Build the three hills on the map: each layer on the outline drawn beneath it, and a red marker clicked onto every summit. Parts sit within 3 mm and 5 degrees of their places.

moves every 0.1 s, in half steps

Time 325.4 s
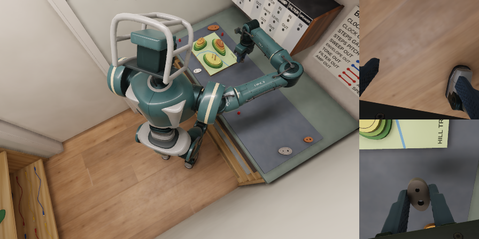C567 R567711434501600498577500564028e593651365 L392857413500600500593500464110e383727412

R442500616504522499500
R441500614502522500500
R441502614502522500500
R445504611502522500500
R454510595502520500500
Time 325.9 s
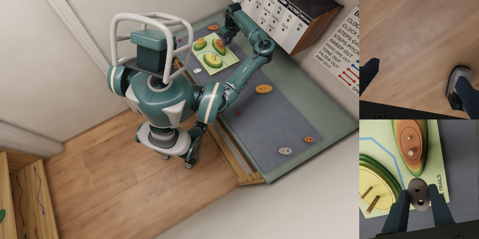C567 R550711465501600499589500546028e572652394 L392857413500600500593500464110e383727412

R463518573502514500500
R478518545502508500500
R493516524502504500500
hold
R502504502
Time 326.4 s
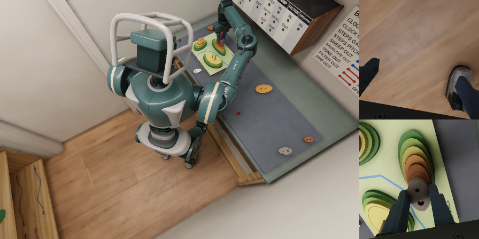C567 R544715477501600500592499539028e560656404 L392857413500600500593500464110e383727412

R502502500
hold
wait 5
R502502500
hold
R500504498
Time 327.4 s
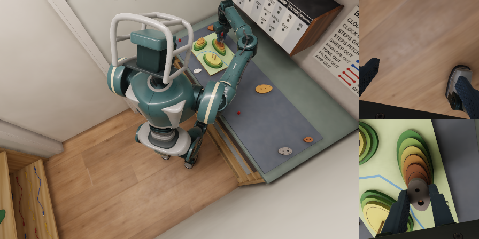C567 R545716477501600500592499540028e561656403 L392857413500600500593500464110e383727412

R500506498
R500508500
R500508500
R500506500
R500508500
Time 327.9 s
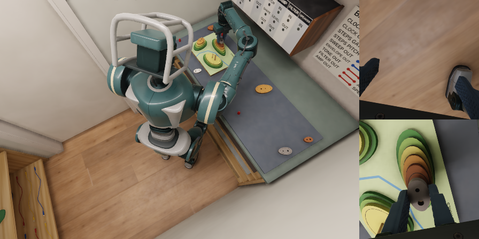C567 R545717476501600500592499540028e561657403 L392857413500600500593500464110e383727412

R500508500
R500508500
R502508502
R500510500
R500510500
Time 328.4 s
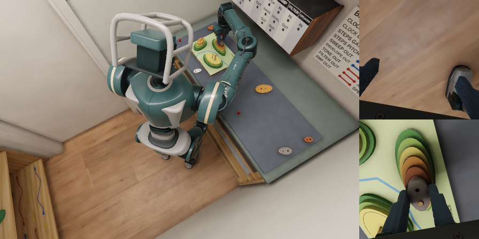C567 R545720476501600500592499540028e561658403 L392857413500600500593500464110e383727412

R500510500
R500506500
hold
hold
R500502500500500500510
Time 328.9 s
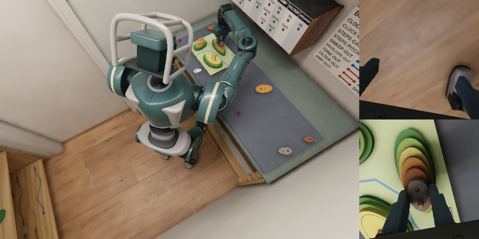C567 R545721476501600500592499540028e561659404 L392857413500600500593500464110e383727412

R500500500500500500509
R500500500
hold
hold
R500496500
R502488500
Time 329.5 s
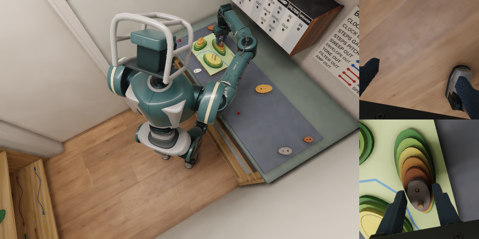C567 R545721476501600500592499540037e561659404 L392857413500600500593500464110e383727412

R503472495500504500500
R508460488500508500500
R523456471500520500500
R539462449500534500500e555464456
R555476426500550500500
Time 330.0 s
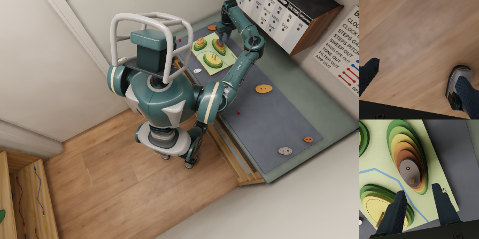C567 R550711470501600500597499525037e568652397 L392857413500600500593500464110e383727412

R566490409498560500535
R572498402498564500500
R576500399500566500500
R574504400500568500500
R574512400498568500500
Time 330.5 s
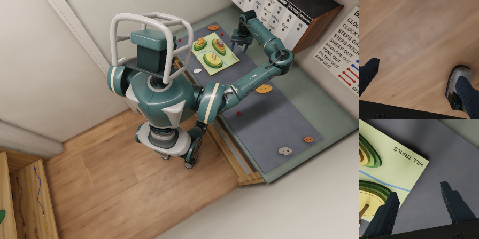C567 R569710444501600500594499465064e589649371 L392857413500600500593500464110e383727412

R574520400498566500500
R576528399498566500500
R576532399498568500500
R574534400500568500500e519524390
R572536402500564500500
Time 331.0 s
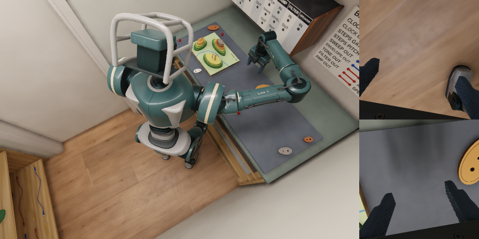C567 R589718416501600500554499416072e598655342 L392857413500600500593500464110e383727412

R569534405498562500500
R559530417498554500500
R546524436500542500500
R531514461500526500500
R515506481498512500500
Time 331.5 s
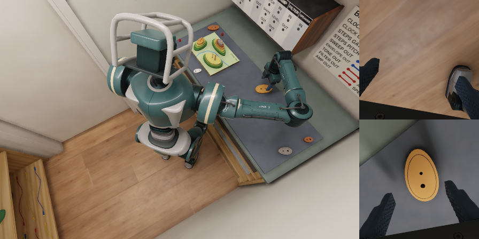C567 R603725396500600500512500401072e597662322 L392857413500600500593500464110e383727411

R505502493498506498500
hold
hold
R500500502
hold
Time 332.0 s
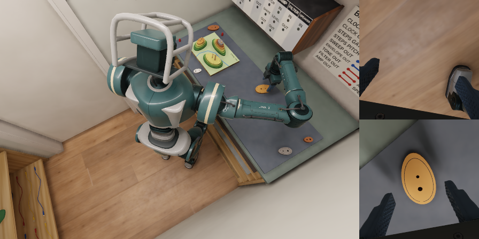C567 R604725395501600499510499400072e597663321 L392857413500600500593500464110e383727412

R498502500500498500500
R496506499500496500500
R494518499500496500500
R494534501
R496544501500498500500
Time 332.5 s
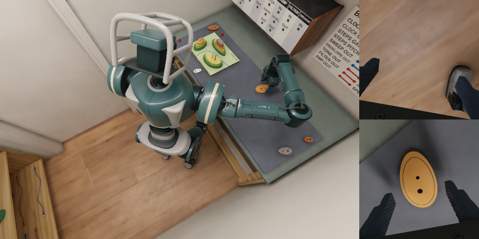C567 R603730395501600499512499401072e597663322 L392857413500600500593500464110e383727412

R500546500
R500538500
R500522500
R500510500
hold
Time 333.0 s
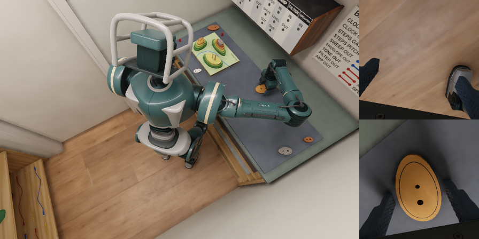C567 R602737395500600499513499401072e598664323 L392857413500600500593500464110e383727412

hold
R500500500500500500473
hold
hold
hold
hold
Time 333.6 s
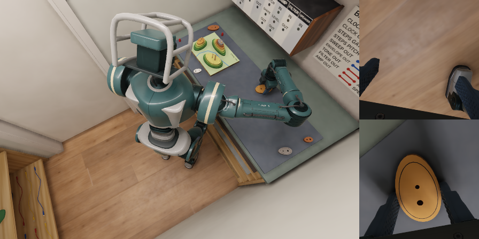C567 R603737395501600499513499401057e598664323 L392857413500600500593500464110e383727412

hold
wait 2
R500496500
R498490502500498500500
R488476511500488500500
R471460520500476500500
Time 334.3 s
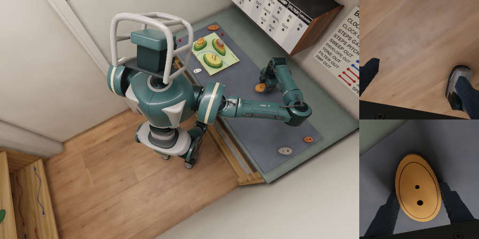C567 R601734397501600499519499402056e598663323 L392857413500600500593500464110e383727412

R450442536500456500500
R431432553500436502500e504470548
R417428564500424502500
R409428567500418500500
R405438568500414500500
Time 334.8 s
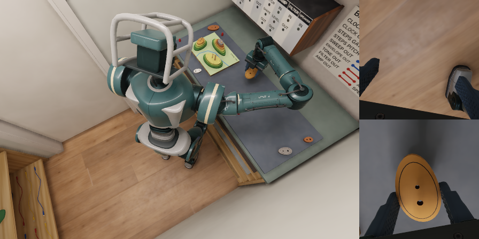C567 R580715413501600499576499434056e598656338 L392857413500600500593500464110e383727412

R406450570500414500500
R406468570500414500500e478464596
R406484570500414502500e471470598
R406492570500414502500e464480597
R408498569500414500500e458488596
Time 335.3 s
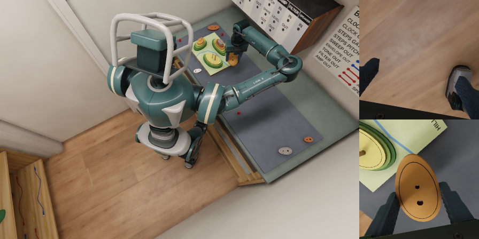C567 R554709432501600499599499511056e592647364 L392857413500600500593500464110e383727412

R410500569502416500500
R411502567502420502500
R423508556500430502500
R441516542500446500500
R465518527502466500500
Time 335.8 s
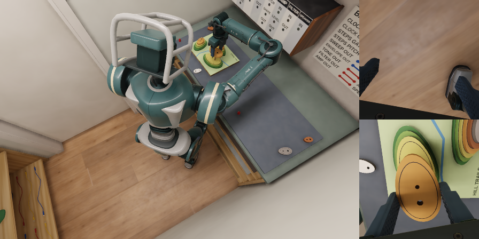C567 R534711447501600499573500569056e579648386 L392857413500600500593500464110e383727412

R484514513502484502500
hold
R500502502
R500500500500500500500
R500500500
hold
R500502500
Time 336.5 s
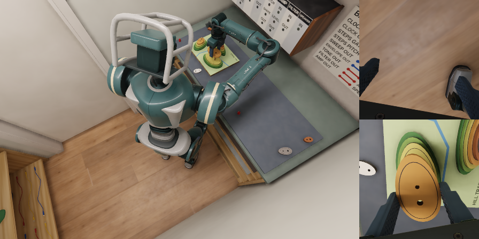C567 R533713448500600500570500572056e577649388 L392857413500600500593500464110e383727412

R500504500
R500506500
R500506500
R500506500
R500508500
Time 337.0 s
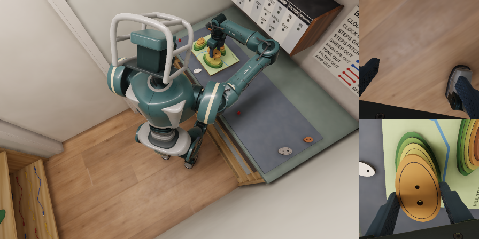C567 R533714448500600500570500572056e578650388 L392857413500600500593500464110e383727412

R500508500
R500510500
R500510500
R500510500
R500510500
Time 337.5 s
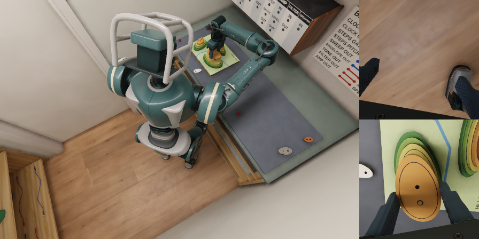C567 R533717448500600500570500572056e578651389 L392857413500600500593500464110e383727412

R500510500
R500510500
R500510500
R500510500
R500510500
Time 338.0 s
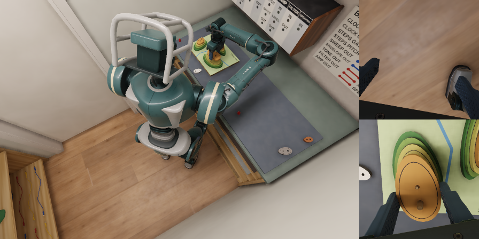C567 R533720448500600500570500572056e578653389 L392857413500600500593500464110e383727412

R500510500
R500512500
R500512500
R500510500
R500508502
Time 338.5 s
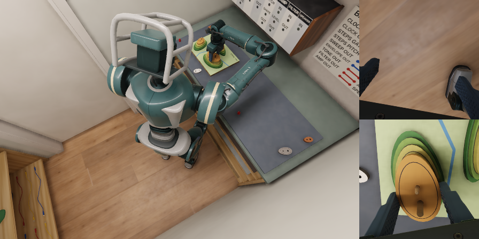C567 R533723448500600500570500572056e578654389 L392857413500600500593500464110e383727412

R500510502
R502510500
R502510500
R500512500
R500512500
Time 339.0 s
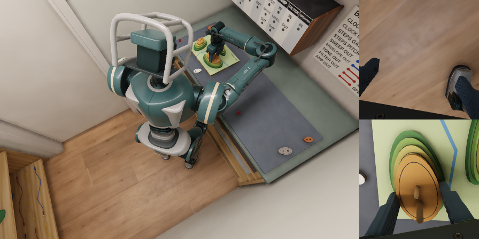C567 R533725448500600500570500572056e578655390 L392857413500600500593500464110e383727412

hold
hold
R500500502500500500510
R500500502500500500509
hold
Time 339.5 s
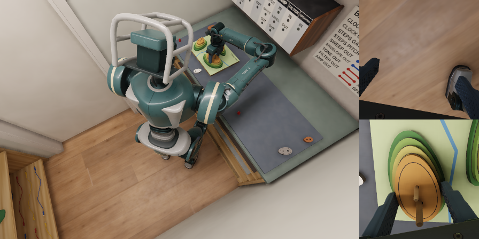C567 R533726448501600500570500572066e578656390 L392857413500600500593500464110e383727412

hold
hold
R500496500
R500488498
R503474495e503480493
R510464488500498498500
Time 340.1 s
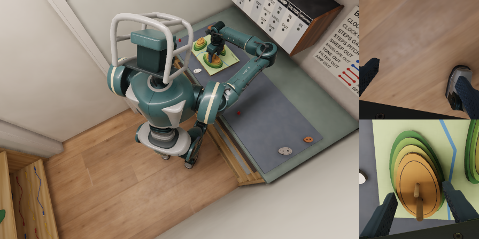C567 R533723448501600500570500572065e578654389 L392857413500600500593500464110e383727412

R527464470500494498500
R543472451498490500500
R564484430498488500500
R577494413498484498478
R583498404498482498500
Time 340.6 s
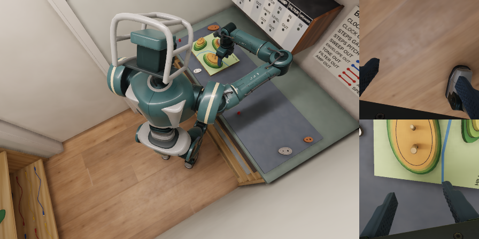C567 R546717432502600499562500578061e589651372 L392857413500600500593500464110e383727411

R584500402498482498500
R586502401498482498500e538514376
R587502403498482498500e526516374
R587500403498482498500
R586500401498482498500
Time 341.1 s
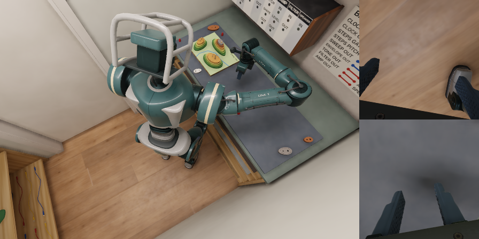C567 R570717406503600499548500588043e598657337 L392857413500600500593500464110e383727412

R586502401497482496500
R587504403497482496500
R587506403498482498500
R589508403500482498500
R589510403499482496500e455542405
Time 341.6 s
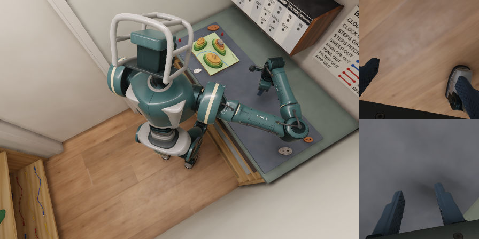C567 R593718379504600499532499595043e592668304 L392857413500600500593500464110e383727412

R588512401497482496500e451542418
R588510401497482496500e452534432
R589512403497482496500e456522443
R588512401497482496500e460516453
R588510401498482498500e466514464
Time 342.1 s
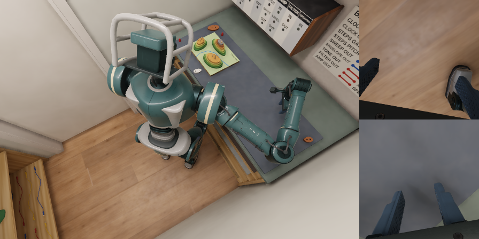C567 R616721352507600499516500599043e579677286 L392857413500600500593500464110e383728412

R588510401500482498500e475508474
R589510403499482496500e482500481
R589510403499482496500e490498490
R585510406497484496500e498500498
R574508420497486496500
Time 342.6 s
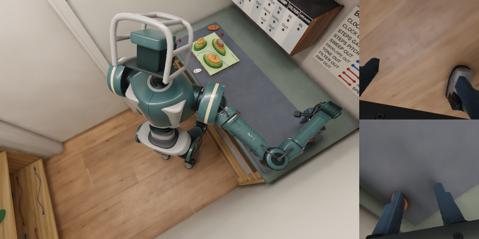C567 R639723325508600499499501600043e575678282 L392857413500600500593500464110e383727411

R559506439499488496500
R537502462
R518502480500498498500
R509500494
hold
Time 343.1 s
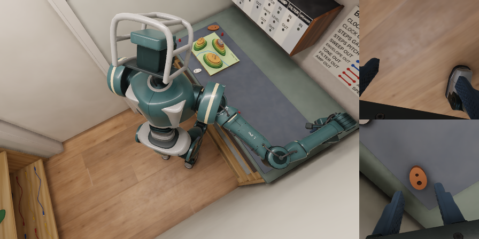C567 R648724316509600500493501600043e576676283 L392857413500600500593500464110e383727412

hold
hold
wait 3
R498500502
hold
R500500500
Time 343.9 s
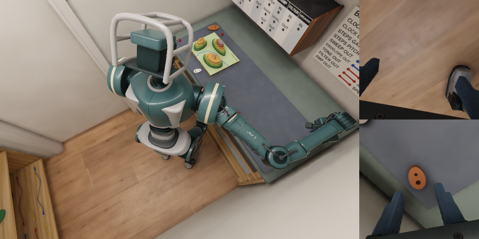C567 R648724316509600500493501600043e576676283 L392857413500600500593500464110e383727412

hold
hold
R500504500500498500500
R500510498
R500526498500498498500
R500540500e496514499
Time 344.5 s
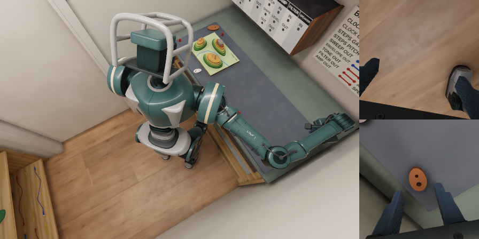C567 R648727316510600500492501600043e575677283 L392857413500600500593500464110e383727412

R500546500
R502544500
R500530498500500498500
R500514500
R500506500
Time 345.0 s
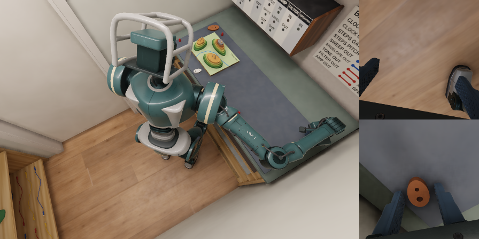C567 R648736316511599499492501600043e575679283 L392857413500600500593500464110e384727411

hold
hold
R500500500500500500473
hold
hold
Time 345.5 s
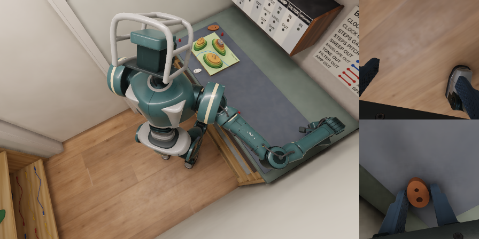C567 R648737316511599500492501600029e575679283 L392857413500600500593500464110e384727411

hold
hold
hold
R500496500
R498492502
R489482515500498500500
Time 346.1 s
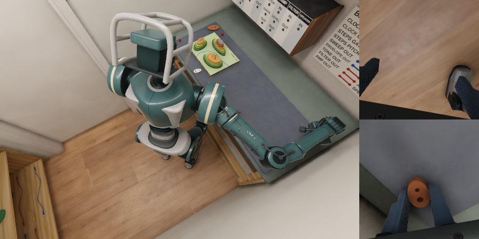C567 R648735316511599499492501600028e575678283 L392857413500600500593500464110e384727411

R475468529500496500500e495502495
R458456553500492500500e495502495
R442448575500490500500e497498496
R427444592500488502500e505494503
R420442600500488502500e515494513
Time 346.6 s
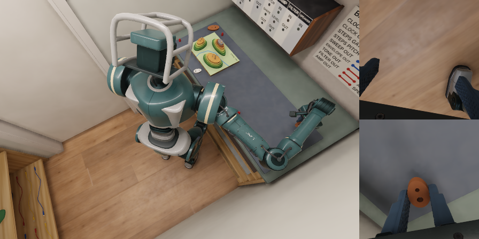C567 R633722335511599501483501599028e574678282 L392857413500600500593500464110e383727412

R420442602500486502500e522492520
R420444602500486502500e533486532
R419452604500486502500e538482539
R417460604500488502500e542482549
R417474604500488502500e546476558
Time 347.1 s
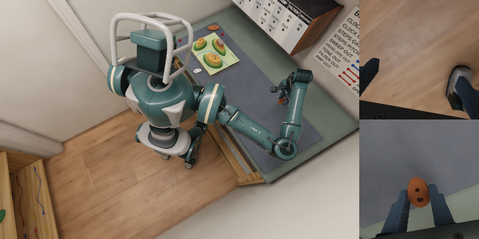C567 R611709363511599502471501596028e583674291 L392857413500600500593500464110e384727411

R421486604500486502500
R419496604500486502500
R419498604502486500500
R418500602502486500500
R418500602500486502500
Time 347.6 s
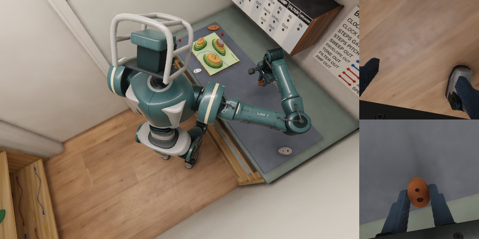C567 R589708391511599503459501591028e595665313 L392857413500600500593500464110e383727412

R420500602500488502500e523458616
R424502599500488502500e513456616
R435500584502488502500e503470599
R448500565502492502500e497480578
R467500541502496502500
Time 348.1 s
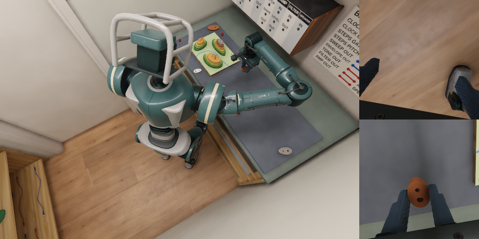C567 R572709413509599504450501587028e598656341 L392857413500600500593500464110e383727412

R484500522500498500500
R495500507500498500500
R498500502
hold
hold
B501501501
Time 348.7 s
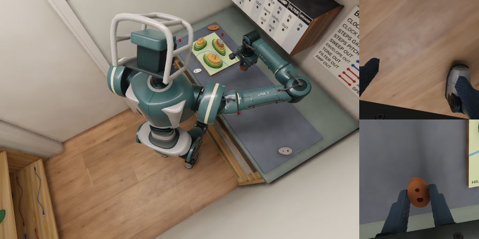C567 R570708415509599505449501586028e598655344 L392857413500600500593500464110e383727412

B505504509
B511509522
B519516538
B526522551
B531527561
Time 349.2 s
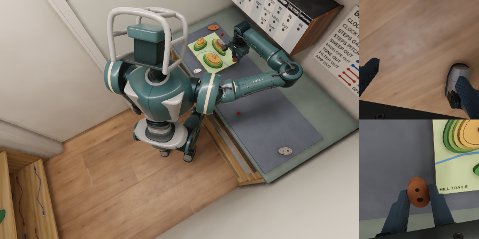C567 R559708435509599506441501580028e594655368 L382857414500600500597500475110e373727412

B533529567
R500500500 B534530569
B532529566
B529525559
B524521550
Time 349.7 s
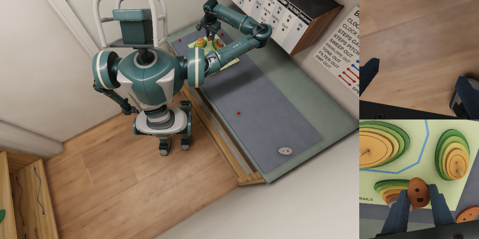C567 R524709478508599507423501563028e574655421 L358857414500600500600500499110e350727409

B518515537
B511509522
hold
hold
hold
